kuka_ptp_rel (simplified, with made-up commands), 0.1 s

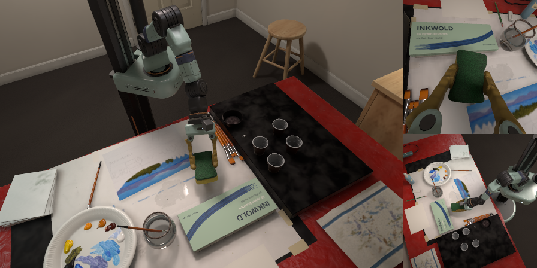R joints 38 43 107 -120 23 -38, 359 -333 77, 29 -66 -69, -92 -40 0, 47. Torso joints 631. Camera 544 -750 721, -27 61 -75, 94 33 -7

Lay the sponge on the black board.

PTP_REL {A1 -2.12, A2 -2.42, A3 2.49, A4 -1.18, A5 -0.30, A6 0.65}
GRIP(45.9)
